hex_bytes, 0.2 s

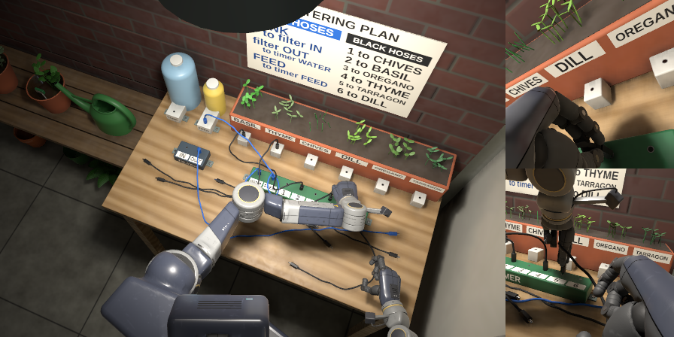R 323 1409 313, -40 74 54, 34 -42 84, 26, tips 17 19 107, 16 76 107, 6 43 74, -10 40 66, -21 39 60. L 287 1442 554, 2 100 6, -3 6 -100, 0, tips 15 -38 124, 24 -54 125, 6 -49 124, -10 -42 60, -22 -40 55. Base. Camera 2372, -1 91 42, 100 2 0

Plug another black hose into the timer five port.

800800800800800800BB08008008008008008008008008008008008008008008007EE81E8B2800800800FFF8037E57F27F880D7FB800800800800800800800800800800800800
